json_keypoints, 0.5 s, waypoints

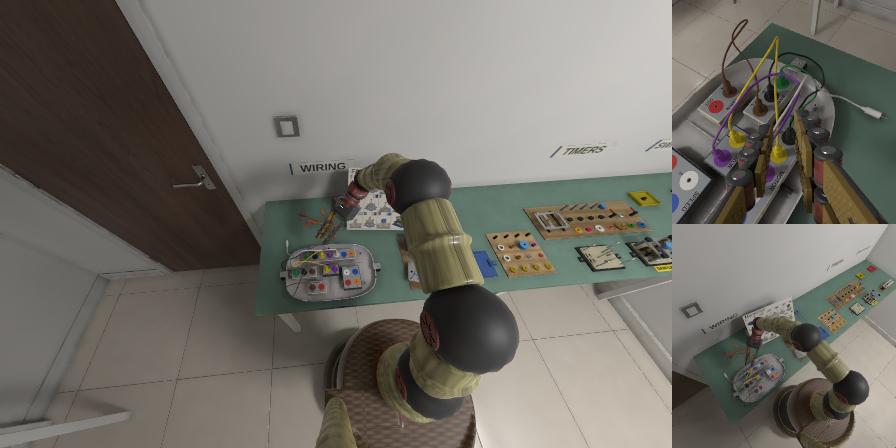R 506 223 156, -45 57 -69, 78 62 0, 20. Base. Camera 50 190 933, 55 -2 -83, -3 -100 0
{"arm": {"points": [559.7, 155.1, 238.8, 490.0, 210.7, 156.0, 521.5, 235.9, 156.1]}, "base": [0.0, 0.0, 0.000]}

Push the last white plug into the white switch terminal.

{"arm": {"points": [582.8, 283.8, 277.6, 521.6, 277.0, 172.7, 530.1, 316.5, 172.9]}, "base": [-0.1, 0.1, 0.000]}
